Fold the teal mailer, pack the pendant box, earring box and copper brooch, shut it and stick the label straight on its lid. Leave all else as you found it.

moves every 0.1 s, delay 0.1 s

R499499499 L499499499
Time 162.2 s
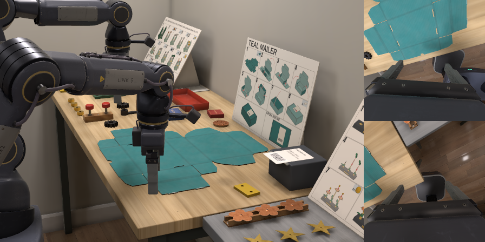C519 R485628524500600500500500400110e435552466 L457607618500600500500500400110e386543586

R499497499 L499497499
R499493499e500494500 L499493499e500494500
R499487499e500486500 L499486499e500486500
R499480499e501480500 L499480499e500480500
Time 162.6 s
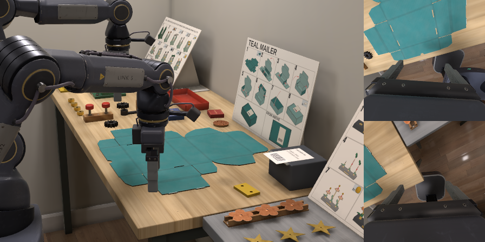C519 R485626524500600500500500400110e435551466 L457605618500600500500500400110e386542586

R499476499e500479500 L499476499e500479500
R500472499e499478500 L499472499e500479500
R499475499e500479500 L499475499e500480500
R499479499e500480500 L499478499e500480500
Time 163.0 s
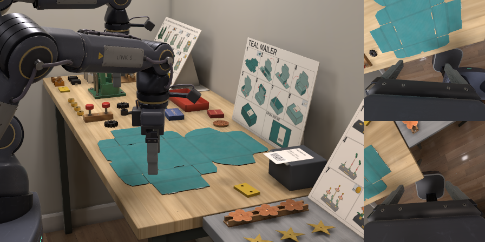C519 R485616524500600500500500400110e435542466 L457594618500600500500500400110e386533586

R499480499e500480500 L499479499e500479500
R499479499e500479500 L499479499e500479500
R499479499e500479500 L499479499e500479500
R499479499e500479500 L499479499e500479500
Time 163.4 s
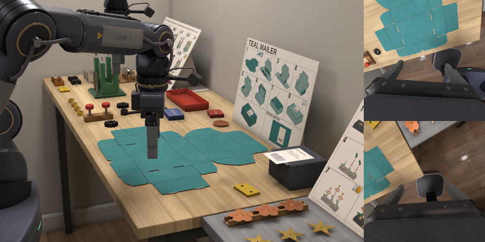C519 R485607524500600500500500400110e435533466 L457585618500600500500500400110e386524586

R499480499e501480500 L499479499e500479500
R499479499e501480500 L499479499e500479500
R499477499e500479500 L499477499e500479500
R499478499e500479500 L499478499e500479500
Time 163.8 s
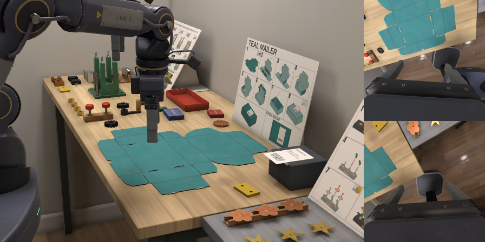C519 R485598524500600500500500400110e435524466 L457576618500600500500500400110e386515586

R499479499e500479500 L499479499e500479500
R499482499e501480500 L498482499e500479500
R499488499e502483500 L499487498e501482500
R499495499e501491500 L499494499e501490500
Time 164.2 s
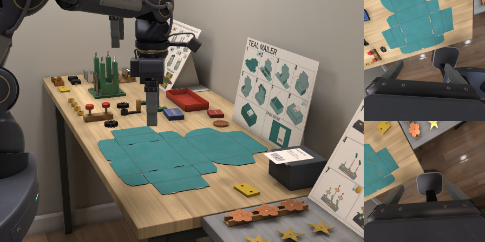C519 R485590524500600500500500400110e435515466 L457569618500600500500500400110e386506586

L499498499
hold
hold
hold
hold
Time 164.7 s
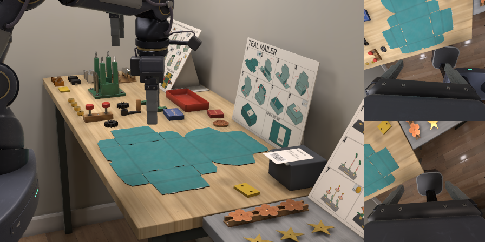C519 R485589524500600500500500400110e435513466 L457568618500600500500500400110e386504586

B501505504
B504516511
R499499501 B506528520
B508539527
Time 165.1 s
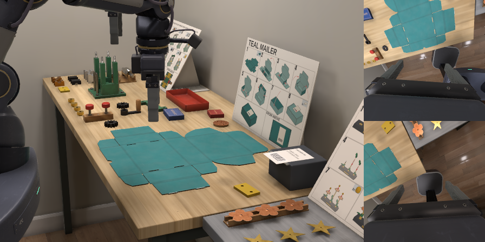C519 R486589530500600500502500400110e437513470 L456567623500600500502500400110e385504589

B510549534
B512556540
B512560543
B513564545
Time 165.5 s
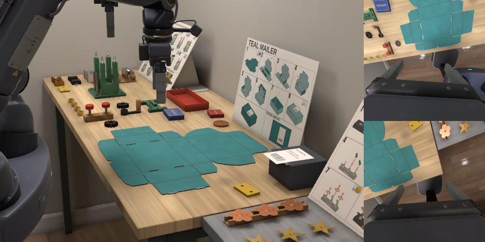C519 R487589564500600500513500401110e444513496 L447568654500600500513500401110e381504610

B513564546
B512562545
B511557541
B511551536
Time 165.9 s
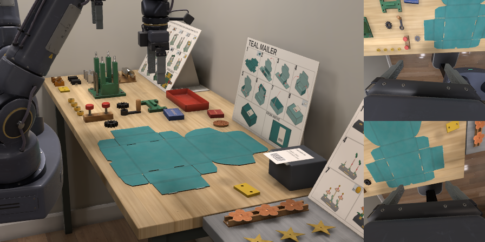C519 R483589606500600500526500403110e449513532 L431568690500600500526500403110e372504637

B509540529
B507530521
B504517512
hold
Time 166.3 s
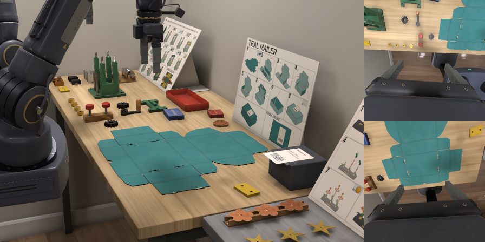C519 R478589630500600499533499406110e451512557 L420568710500600500533500406110e364503654

hold
hold
hold
hold
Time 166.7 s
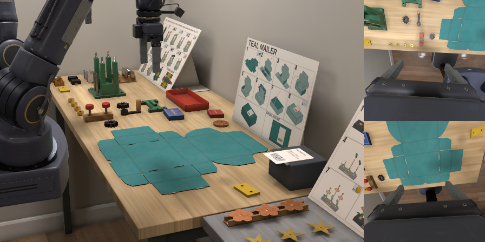C519 R478589631500600500534500406110e451512559 L420567710500600500534500406110e363503656

hold
hold
R504507488502490499490 L521511492500507500495
R509515479503481498500 L542523486500515500500
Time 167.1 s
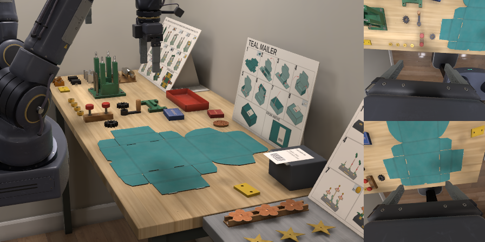C519 R478589631500600500535500406110e451513560 L420568710500600500533500406110e363504656

R512519475504477499500 L552529483500518500500
R511518475504477499500 L551528484499518500500
R510517475504477498500 L550528484499518500500
R510517476504477498500 L549527484500518499500
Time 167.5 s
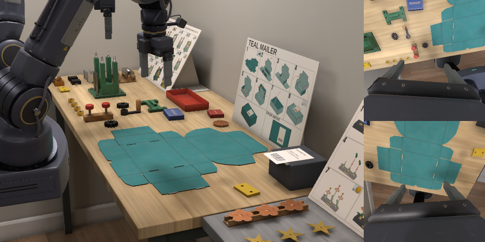C519 R483598620501600506564504424100e453512550 L443581703499600499507499400105e375505664

R510517475504477498500 L549528483500518499500
R510518475504477498500 L551528483499518499500
R510518475504477498500 L550528484499517500500
R510518475504477498500 L550529484500518499500
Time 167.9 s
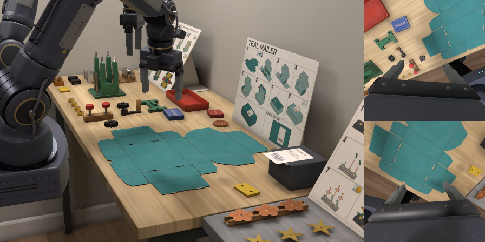C519 R488605610501599512587505450100e456512540 L464593697498600498480497402105e392510671

R510517475504478498500 L549528484500518499500
R510517476504477498500 L549527484500517499500
R510518475504477499500 L551528484499518500500
R510518476504477499500 L550528485499518500500
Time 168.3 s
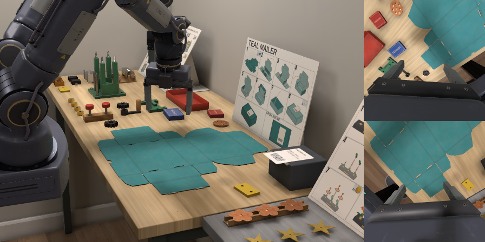C519 R492613600498598518598505483100e460515531 L486606690498600498455497411105e412520675

R509518476504477498500 L549528485500517499500
R509519475504477498500 L550528485500517499500
R508522477503479498500 L549528485500518499500
R507525481503482498500 L547530485500517499500
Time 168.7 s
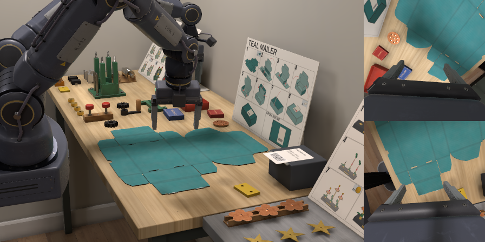C519 R497622590493597523599503517100e465520522 L508618684497600497433495426105e433537674

R505527485502486499500 L539533488500514499500
R504529488501490499500 L529537492500510500500
R502531494501494499500 L516541496500506500500
R499530497 L505540499
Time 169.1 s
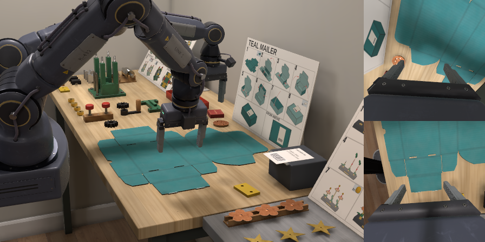C519 R499634584491597524593500536100e471527518 L524634679496600497420495440105e449558667

R498518499 L499525501
R499505500
L499499500500500499500
hold
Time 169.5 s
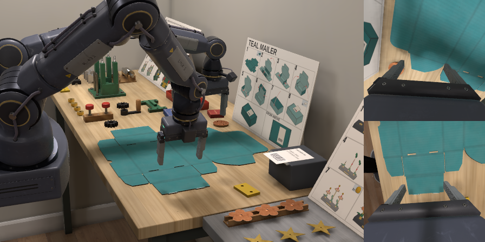C519 R499641583490597524593500536100e475531519 L524643679496600497420495440105e451566666

hold
hold
R498498500 L497499500
hold
L497498500
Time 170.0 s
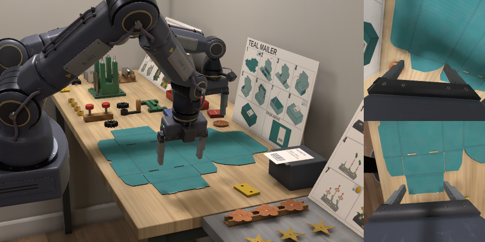C519 R499641583490597524593500536100e475531519 L524643679496600497420495441105e451565666

hold
hold
hold
R499517501 L499510500
R499533502 L499521501
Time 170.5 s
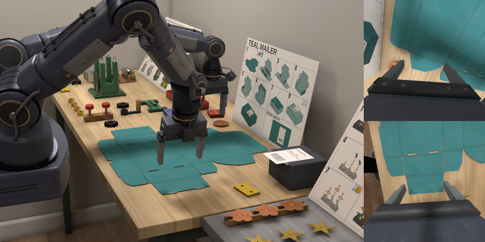C519 R499641583490597524593500536100e475531519 L524642679496600497420495441105e451565667

R500536502 L499525501
R500530501 L498521501
R499523501 L497517500
R499519500 L497514500
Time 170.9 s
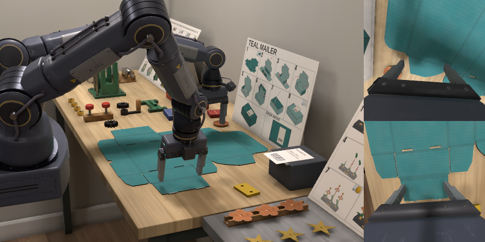C519 R499655584490597524593500536100e481539523 L524652679496600497420495440105e452570667

R499511500 L498508499
hold
hold
hold
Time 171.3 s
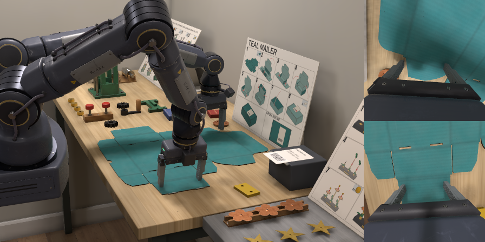C519 R499657584490597524593500536100e483541524 L523656679496600497420495441105e452573667

L500499500
hold
R499511500 L499501500
R499513500 L498505500
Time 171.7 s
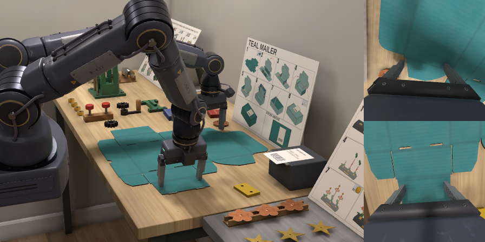C519 R499657584490597524593500536100e483541524 L523656679496600497420495441105e453573667

R499514500 L497506500
L495504499
L494502498
L493502498
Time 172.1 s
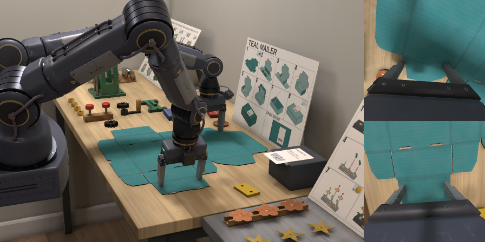C519 R499657584490597524593500536100e483541524 L523658679497600497420496441105e452573667

L492501497500499501500
R499514500500500500500
L496500497
L497498497499501501500
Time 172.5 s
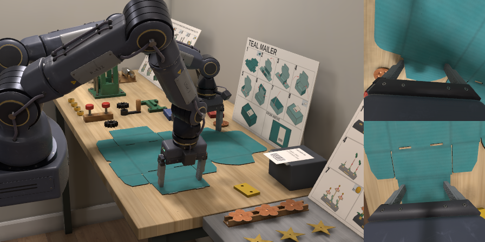C519 R499657584490597523593500538100e483541524 L521658679498600499420497440106e451569669

L498497497
L498495496500500500500
L498493496496500496500
L497490496488501489500
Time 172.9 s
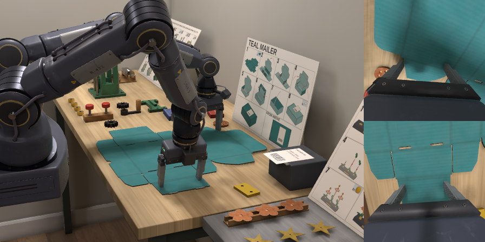C519 R499657584490597523593500538100e483541525 L521657679498600499420498440106e451568669

R499514500 L496487495481500485500
L496483493478497485500
L496479491481494488500
L495476489486491492500
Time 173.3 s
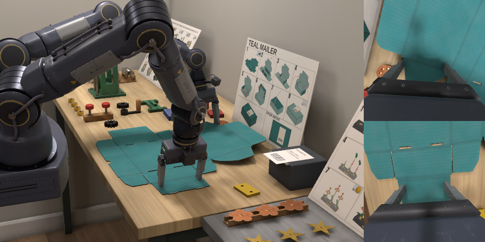C519 R499657584490597523592500538100e483541524 L520652679518596477422500438106e440561683

L491474489490493498500
L486472490493500502500
L482472491495507506500
L478474490497510509500
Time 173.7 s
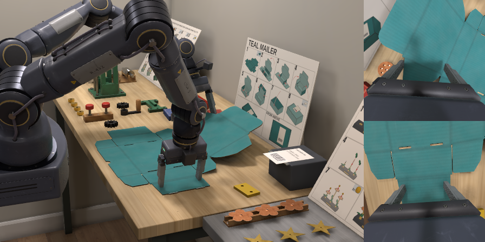C519 R499657584490597523592500539100e483541524 L517641677527590466427496432107e431554689

L473476490499513512500
L468479492500516516500
L465483495501518513500
L462489496503517505500e483484505
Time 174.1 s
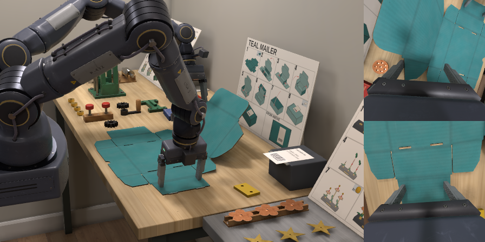C519 R499657584490597523592500539100e483541524 L507630675508592462418484445106e430549687

L461496496505513495500e466473511
L462503495507510486500e456466509
L471504495506507486500
L485502496503503493500
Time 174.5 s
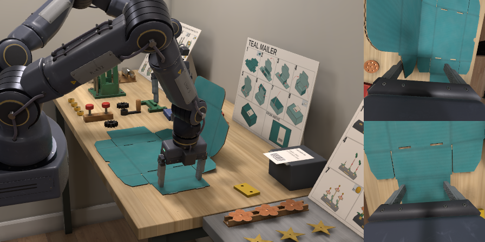C519 R499657584490597523592500539100e483542524 L492628674507595469408493461105e418538689

hold
hold
L504500501500500501460
L507500503500500502460
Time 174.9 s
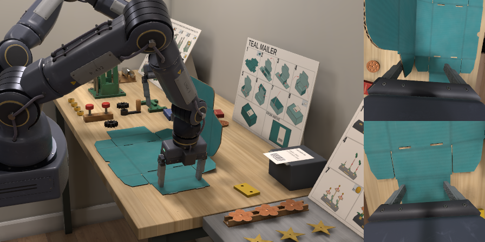C519 R499657584490597523592500539100e483542524 L488629673512595471407500463105e413535690

L509500504499499502460
L511500505499499502500
L512500505499499502460
L512499505499499502460
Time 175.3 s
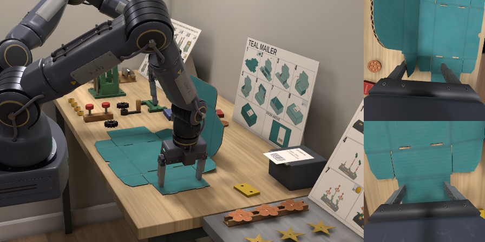C519 R499657584490597523592500539100e483542524 L492629675509595470407497462081e417538690

L511500505500499502460
L511500505500499502460
L511500504499500502462
L509500503499500502500
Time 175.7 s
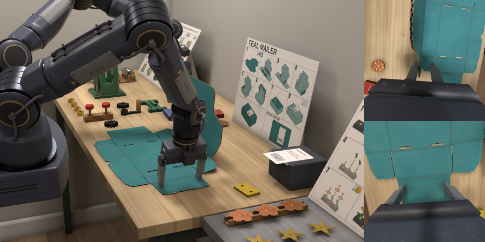C519 R499657584490597523592500539100e483542524 L497629677507595470408494461023e422542689

L505499502
L501499500
L498494499501500499500
L495489498501500498500
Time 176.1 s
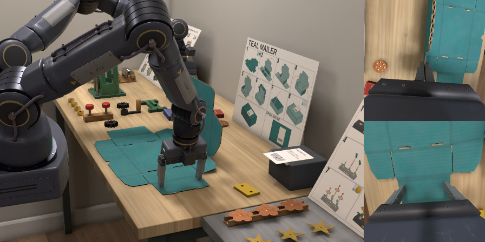C519 R499657584490597523592500539100e483542524 L500629678505595469408492461002e425544689

L491483496501500498500
L486479494501500498500
L480477492501501498500
L475478490500501498500
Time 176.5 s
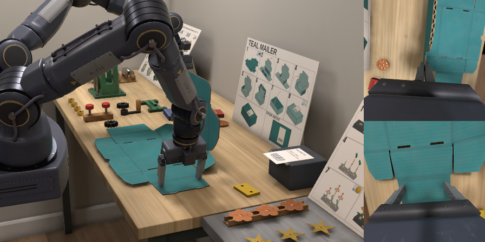C519 R499657584490597523592500539100e483542524 L497623677509595471408497460002e419537688

L470483488500500498500
L467488486500500498500
L466494485501501499500
L466500484501501500500
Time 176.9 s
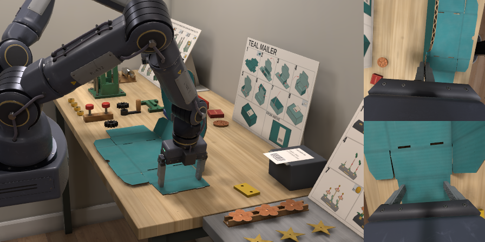C519 R499657584490597523592500540100e483542524 L486615673517595473409505460002e405526686

L467505485500501500500
L470510487500501500500
L475513489500501501500
L479515490500501502500
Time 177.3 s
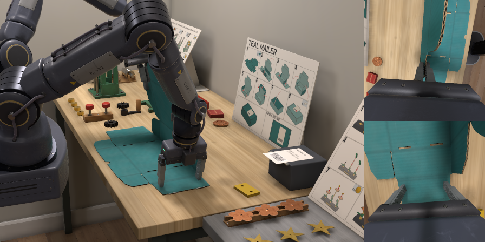C519 R499657584490597523592500540100e483542524 L474616667522594476409511460005e395519683

L486514493500501502500
L491512496
L494508498
hold
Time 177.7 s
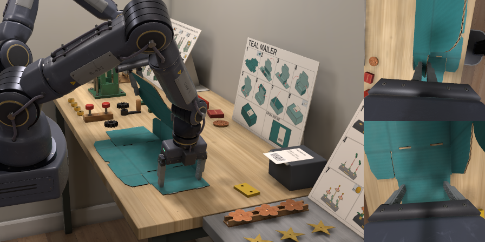C519 R499657584490597523592500540100e483542524 L468619665525594477409514461011e391518682

hold
L500498500
L503491501499500505500
L506489502
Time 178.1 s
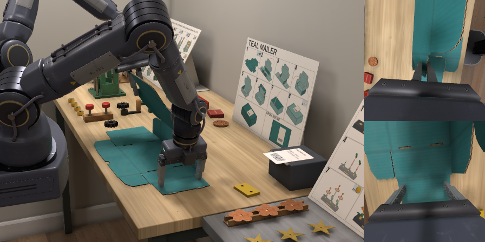C519 R499657584490597523592500540100e483542524 L468619665524594476409513461011e391518682

L507492502
L506495502
L504497501
hold
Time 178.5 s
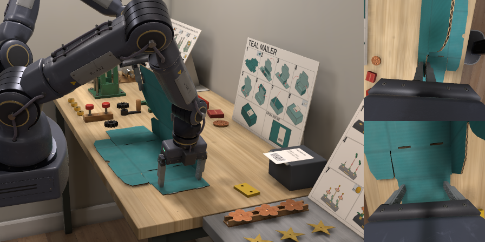C519 R499657584490597523592500540100e483542524 L472615666522595477409512460006e393518682

hold
hold
L498500499496500508500
L498501499493500514500
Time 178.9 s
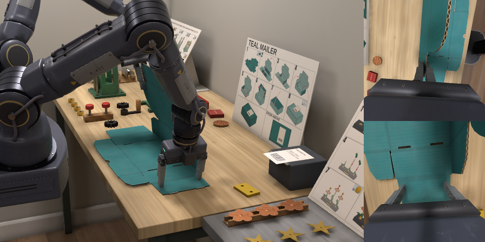C519 R499657584490597523592500540100e483542524 L472615667523595477409512460005e393518682

L498502499492501518500
L498502498491501520500
L498501498492501518500
L498502498494500514500
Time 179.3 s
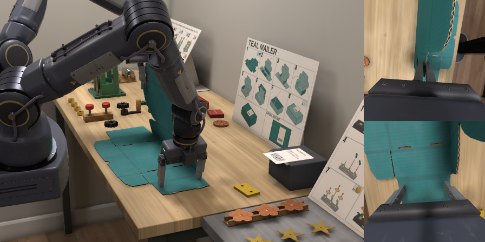C519 R499657584490597523592500540100e483542524 L473615667503595468409490460007e402523685

L496503498496500509500
L495504497
L495503497
hold
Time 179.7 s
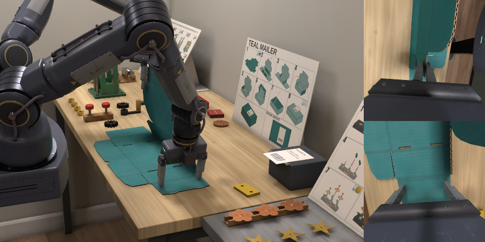C519 R499657584490597523592500540100e483542524 L473615667494593464411478460007e406527686

hold
hold
L495504497501501499500
L493505496503501494500
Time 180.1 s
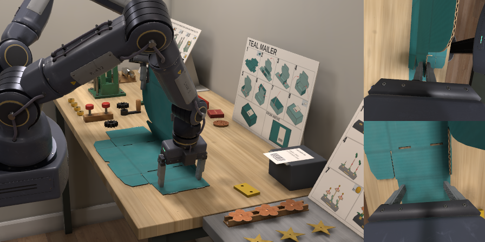C519 R499657584490597523592500540100e483542524 L472616667494593464411479460007e406527686

L491507495504500491500
L490509495504500490500
L489510495504501490500
L490510495504501491500
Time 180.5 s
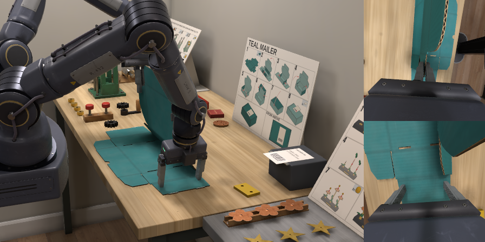C519 R499657584490597523592500540100e483542524 L469618665509595470409496460004e399522684

L493508496503500493500
L495506497502500497500
hold
hold
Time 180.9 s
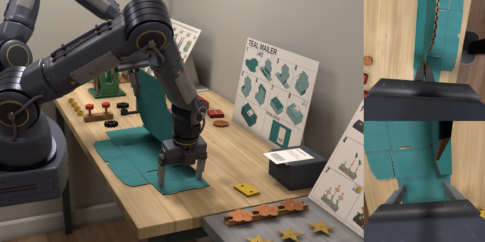C519 R499657584490597523592500540100e483542524 L467620664520595475409508460002e393518682

L498504499499501502500
hold
hold
L504499501500500502518
